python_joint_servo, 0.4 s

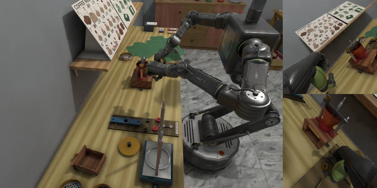R joints 77 49 -100 114 39 -55 65, 475 -145 50, 0 0 -100, 95 31 0, 24, tips 15 19 124, 15 74 125, 6 43 74, -10 40 66, -22 39 60. L joints 75 74 -82 123 41 -28 46, 510 212 218, 44 -24 -87, -76 41 -50, 12, tips 17 -27 106, 18 -66 108, 6 -44 74, -10 -40 66, -22 -39 60. Torso joints 361. Base. Camera 448 977 760, 11 -74 -66, -99 -14 0
right.servo_j([1.340, 0.860, -1.746, 1.994, 0.684, -0.953, 1.129])
right.gripper.move(0.024)
right.move_thumb(0.015, 0.019, 0.124)
right.move_index(0.015, 0.074, 0.125)
right.move_middle(0.006, 0.043, 0.074)
right.move_ring(-0.010, 0.040, 0.066)
right.move_little(-0.022, 0.039, 0.060)
left.servo_j([1.311, 1.297, -1.429, 2.141, 0.721, -0.484, 0.811])
left.gripper.move(0.012)
left.move_thumb(0.017, -0.027, 0.106)
left.move_index(0.018, -0.066, 0.108)
left.move_middle(0.006, -0.044, 0.074)
left.move_ring(-0.010, -0.040, 0.066)
left.move_little(-0.022, -0.039, 0.060)
torso.move(0.361)
base.move(0.000, 0.000, 0.000)

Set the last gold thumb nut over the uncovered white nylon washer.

right.servo_j([1.285, 0.845, -1.754, 1.957, 0.628, -0.917, 1.140])
right.gripper.move(0.025)
left.gripper.move(0.013)
left.move_ring(-0.010, -0.041, 0.065)
left.move_little(-0.021, -0.040, 0.060)
